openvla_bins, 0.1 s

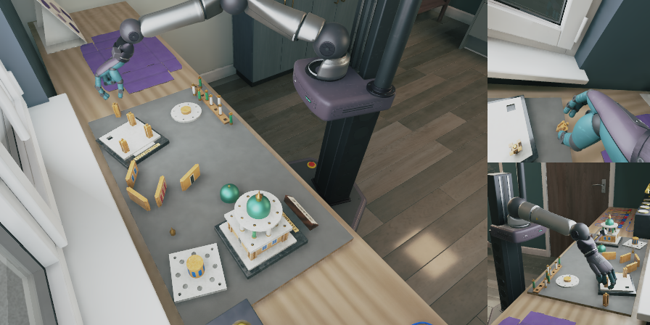R -463 -240 1171, 4 82 57, -100 3 4, 34, tips 15 22 125, 24 72 126, 7 72 125, -10 40 66, -21 39 59. Base. Camera 798, -1 -69 -73

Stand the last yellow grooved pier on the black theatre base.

126 131 134 126 124 126 92 128 128 128 128 128 128 128 128 128 128 128 128 128 128 128 128 128 128
